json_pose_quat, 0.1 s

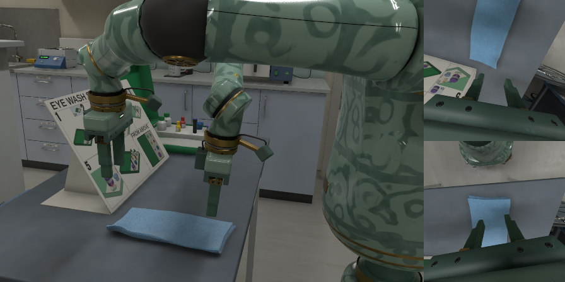R 371 69 915, 10 -4 -99, -14 99 -6, 44. L 570 101 986, 3 -9 -100, -3 100 -9, 44. Base. Camera 244 707 1249, 20 -93 -30, -98 -21 3
{"right": {"position": [0.371, 0.069, 0.915], "rotation": [0.050, -0.072, 0.996, -0.025], "gripper": 0.044}, "left": {"position": [0.570, 0.101, 0.986], "rotation": [0.013, -0.014, 0.999, -0.047], "gripper": 0.044}, "base": [0.000, 0.000, 0.000]}

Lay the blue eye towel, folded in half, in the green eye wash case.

{"right": {"position": [0.372, 0.068, 0.914], "rotation": [0.049, -0.071, 0.996, -0.024]}, "left": {"position": [0.570, 0.100, 0.986], "rotation": [0.012, -0.014, 0.999, -0.046]}, "base": [0.000, 0.000, -0.001]}
